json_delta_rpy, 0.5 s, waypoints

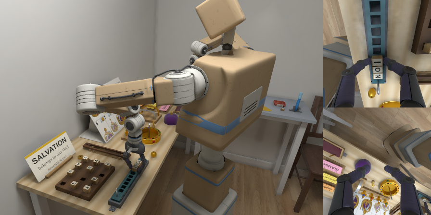R 323 -280 219, 0 0 -100, -77 63 0, 34, tips 0 -26 146, 0 25 147. L 238 279 49, 0 0 -100, 93 38 0, 24, tips 0 21 145, 0 -20 146. Base. Camera -356 808 725, 59 -69 -42, -75 -66 4

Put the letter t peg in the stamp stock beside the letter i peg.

{"right": {"thumb": {"thumb_x": 0.0, "thumb_y": -0.2, "thumb_z": 0.1}, "index": {"index_x": 0.0, "index_y": -0.3, "index_z": 0.3}}, "left": {"position": {"x": 1.7, "y": 28.2, "z": 50.0}, "rotation": {"roll": -0.1, "pitch": 0.0, "yaw": 11.5}, "grip": 0.26, "thumb": {"thumb_x": 0.0, "thumb_y": 3.6, "thumb_z": 1.0}, "index": {"index_x": 0.0, "index_y": -4.9, "index_z": -0.1}}, "base": {"forward": 0.4, "left": 0.2, "turn_left": -0.1}}
